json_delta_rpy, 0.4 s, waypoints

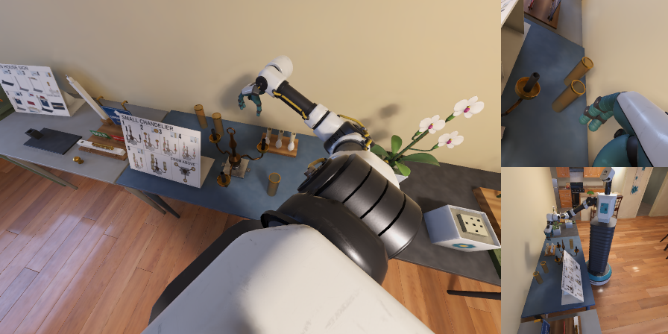R 481 -483 1050, 0 0 -100, 99 15 0, 68, tips 15 5 124, 24 88 126, 6 88 125, -10 40 66, -21 39 60. Base. Head -44 57. Camera 41 -55 1547, 39 -37 -84, -70 -72 0

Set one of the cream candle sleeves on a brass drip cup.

{"arm": {"position": {"x": -54.2, "y": -99.7, "z": -81.2}, "rotation": {"roll": 0.0, "pitch": 0.1, "yaw": -15.8}, "thumb": {"thumb_x": 0.0, "thumb_y": 0.1, "thumb_z": 0.0}, "index": {"index_x": 0.0, "index_y": 0.2, "index_z": 0.0}, "middle": {"middle_x": 0.0, "middle_y": 0.2, "middle_z": 0.0}, "ring": {"ring_x": 0.0, "ring_y": 0.4, "ring_z": -0.7}, "little": {"little_x": 0.6, "little_y": 0.5, "little_z": 0.1}}, "base": {"forward": 0.1, "left": 0.0, "turn_left": 0.0}}
